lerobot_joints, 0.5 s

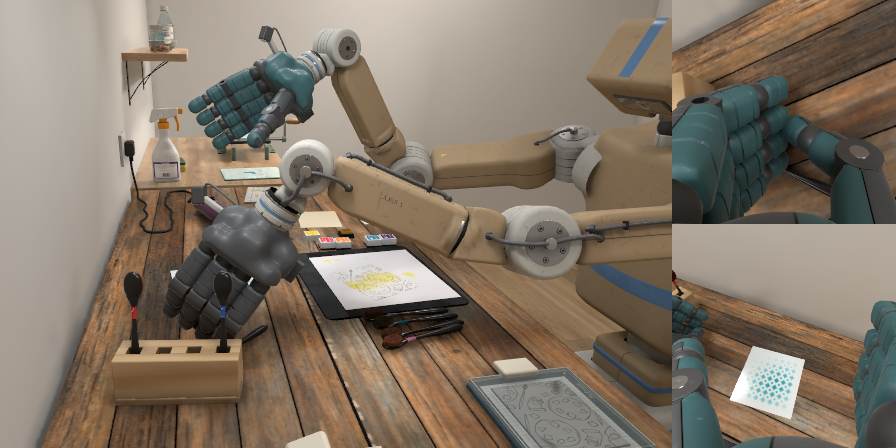R joints 83 35 78 42 -89 90, 837 -203 274, 78 32 -53, 38 -92 1, 156, tips 0 -97 180, 43 93 184, 14 93 184, -14 93 184, -43 93 184. L joints 93 11 34 12 -78 82, 907 88 47, 56 -7 -83, -36 -92 -16, 0, tips 0 12 180, 43 -7 183, 14 -7 183, -14 -7 183, -43 -7 183. Torso joints 216. Camera 904 857 433, -23 -92 -30, -97 23 3
{"right_j1.pos": 82.6, "right_j2.pos": 35.4, "right_j3.pos": 78.2, "right_j4.pos": 42.4, "right_j5.pos": -89.0, "right_j6.pos": 90.1, "right_grip.pos": 100, "right_thumb_x.pos": 0.0, "right_thumb_y.pos": -96.6, "right_thumb_z.pos": 180.4, "right_index_x.pos": 42.7, "right_index_y.pos": 92.7, "right_index_z.pos": 183.6, "right_middle_x.pos": 14.2, "right_middle_y.pos": 92.7, "right_middle_z.pos": 183.6, "right_ring_x.pos": -14.2, "right_ring_y.pos": 92.7, "right_ring_z.pos": 183.6, "right_little_x.pos": -42.7, "right_little_y.pos": 92.7, "right_little_z.pos": 183.6, "left_j1.pos": 92.9, "left_j2.pos": 11.3, "left_j3.pos": 34.2, "left_j4.pos": 11.8, "left_j5.pos": -78.2, "left_j6.pos": 81.8, "left_grip.pos": 0, "left_thumb_x.pos": 0.0, "left_thumb_y.pos": 12.0, "left_thumb_z.pos": 180.0, "left_index_x.pos": 42.7, "left_index_y.pos": -6.6, "left_index_z.pos": 183.1, "left_middle_x.pos": 14.2, "left_middle_y.pos": -6.6, "left_middle_z.pos": 183.1, "left_ring_x.pos": -14.2, "left_ring_y.pos": -6.6, "left_ring_z.pos": 183.1, "left_little_x.pos": -42.7, "left_little_y.pos": -6.6, "left_little_z.pos": 183.1, "t1.pos": 216.3}

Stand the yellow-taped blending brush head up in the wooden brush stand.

{"right_j1.pos": 82.6, "right_j2.pos": 35.5, "right_j3.pos": 78.2, "right_j4.pos": 42.4, "right_j5.pos": -89.0, "right_j6.pos": 90.2, "right_grip.pos": 100, "right_thumb_x.pos": 0.0, "right_thumb_y.pos": -96.8, "right_thumb_z.pos": 180.1, "right_index_x.pos": 42.7, "right_index_y.pos": 93.1, "right_index_z.pos": 183.4, "right_middle_x.pos": 14.2, "right_middle_y.pos": 93.1, "right_middle_z.pos": 183.4, "right_ring_x.pos": -14.2, "right_ring_y.pos": 93.1, "right_ring_z.pos": 183.4, "right_little_x.pos": -42.7, "right_little_y.pos": 93.1, "right_little_z.pos": 183.4, "left_j1.pos": 93.5, "left_j2.pos": 12.1, "left_j3.pos": 35.7, "left_j4.pos": 13.5, "left_j5.pos": -88.0, "left_j6.pos": 90.6, "left_grip.pos": 0, "left_thumb_x.pos": 0.0, "left_thumb_y.pos": 10.8, "left_thumb_z.pos": 179.7, "left_index_x.pos": 42.7, "left_index_y.pos": -6.3, "left_index_z.pos": 182.3, "left_middle_x.pos": 14.2, "left_middle_y.pos": -6.3, "left_middle_z.pos": 182.3, "left_ring_x.pos": -14.2, "left_ring_y.pos": -6.3, "left_ring_z.pos": 182.3, "left_little_x.pos": -42.7, "left_little_y.pos": -6.3, "left_little_z.pos": 182.3, "t1.pos": 216.3}
